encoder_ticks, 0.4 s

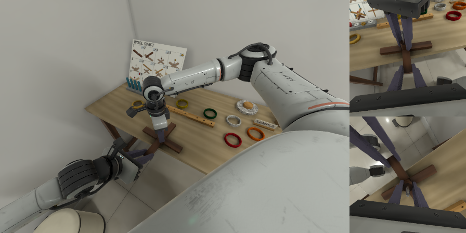R joints 92 37 -103 106 -92 78 -7, 432 -145 32, 0 0 -100, 97 -24 0, 30. L joints 56 33 -83 122 -137 56 26, 389 -58 19, 29 -60 -75, -90 -43 0, 29. Torso joints 304. Base. Head -32 47. Camera 138 -42 492, 58 -36 -73, -52 -85 0
3094,2469,877,3258,1002,2941,1972,30,2688,2427,1103,3438,484,2683,2348,29,304,0,0,2048,1689,2581

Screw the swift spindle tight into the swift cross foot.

3092,2468,879,3255,1004,2946,2522,1,2689,2429,1102,3440,482,2682,2351,21,303,0,0,2048,1691,2581
